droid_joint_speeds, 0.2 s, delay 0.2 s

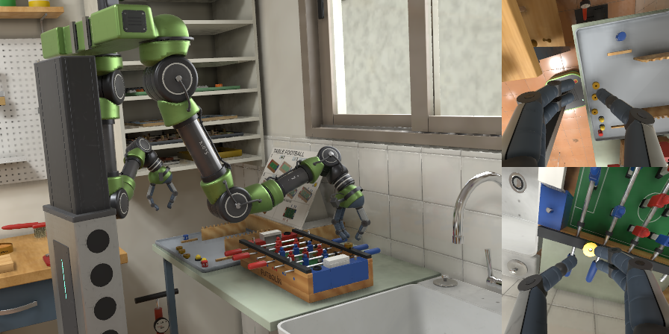R joints 10 17 93 -37 -90 -120, 569 -379 138, 0 -2 -100, -22 97 -2, 25, tips 0 -21 144, 12 21 146, -12 23 147. L joints 44 -11 132 37 -100 127, 349 388 176, 0 0 -100, 92 -39 0, 32, tips 0 25 145, 12 -24 147, -12 -24 147. Torso joints 749. Base. Camera -653 -1521 589, 60 79 -13, 79 -61 -7

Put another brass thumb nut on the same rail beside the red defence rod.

[0.02, 0.09, -0.07, 0.03, 0.03, 0.00, 0.75, 0.000, -0.007, 0.002, 0.000, 0.000, 0.000, 0.000, 0.000, 0.000, -0.25, -0.02, -0.40, 0.11, -0.16, -0.84, 0.75, 0.000, 0.000, 0.000, 0.000, 0.000, 0.000, 0.000, 0.000, 0.000, 0.000, 0.000, 0.000, 0.00]
